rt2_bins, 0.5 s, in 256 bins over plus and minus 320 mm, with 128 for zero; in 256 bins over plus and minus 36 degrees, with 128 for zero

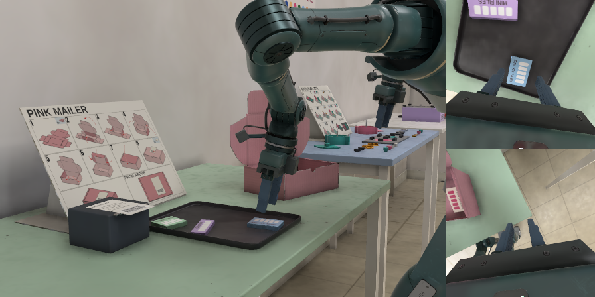R 379 -318 183, 21 0 -98, 0 -100 0, 30. L 307 318 57, 19 8 -98, 39 -92 0, 65. Base. Camera -392 1144 326, 70 -70 -14, -70 -71 -1

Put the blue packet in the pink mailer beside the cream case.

0 128 128 128 128 128 128 185 128 128 114 127 127 128 133 128 128 128
